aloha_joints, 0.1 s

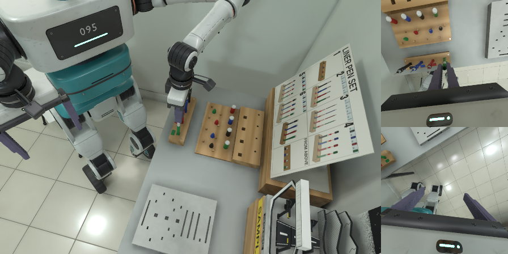R joints -17 133 38 133 -50 73 -123, 297 -224 262, 0 0 -100, 0 -100 0, 128. L joints 107 38 -107 117 -81 79 -68, 385 135 148, 0 0 -100, 58 -82 0, 14. Torso joints 366. Base. Camera 747 -195 817, -38 41 -83, 66 75 7
[1.872, 0.663, -1.860, 2.049, -1.407, 1.377, -1.191, 0.11, -0.291, 2.313, 0.660, 2.323, -0.875, 1.273, -2.139, 1.00, 0.366, 0.000, 0.000, 0.000]

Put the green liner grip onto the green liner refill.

[1.862, 0.662, -1.865, 2.049, -1.419, 1.370, -1.189, 0.00, -0.292, 2.314, 0.660, 2.322, -0.874, 1.273, -2.139, 1.00, 0.366, 0.000, 0.000, 0.000]
